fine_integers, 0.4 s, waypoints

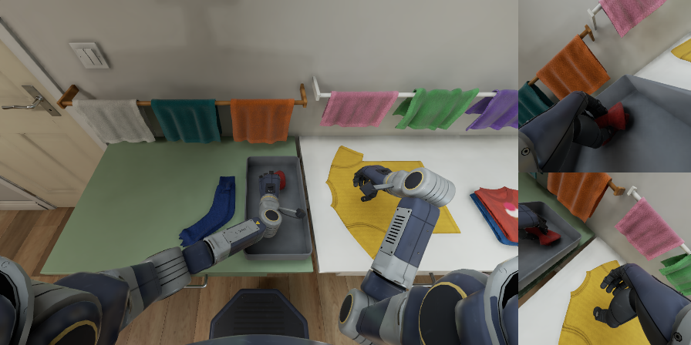R 443 -325 972, 0 0 -100, 100 9 0, 37, tips 15 21 124, 21 73 125, 4 73 125, -13 73 122, -28 76 109. L 553 -58 834, 54 -3 -84, -84 6 -54, 10, tips 17 -37 123, 21 -63 125, 4 -63 125, -12 -57 122, -28 -59 109. Base. Head 0 55. Camera 105 -1 1559, 57 0 -82, 0 -100 0
44273,-32477,97215,-21227,-23151,5,3687,1476,2087,12439,2119,7294,12519,393,7256,12514,-1265,7311,12175,-2768,7556,10930,55281,-5786,83446,-18371,19614,-5789,1040,1746,-3718,12323,2149,-6260,12549,417,-6256,12472,-1244,-5665,12170,-2803,-5902,10941,0,0,0,-5,9607

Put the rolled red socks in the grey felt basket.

44299,-32422,97282,-21229,-23153,6,3712,1487,2077,12441,2110,7125,12512,396,7262,12510,-1262,7317,12172,-2757,7502,10929,55524,-5810,83446,-18377,19628,-5762,0,1772,-5494,11572,2070,-4909,12074,466,-5829,12295,-1245,-5739,12169,-2796,-5899,10942,-3,-45,-1,0,9607
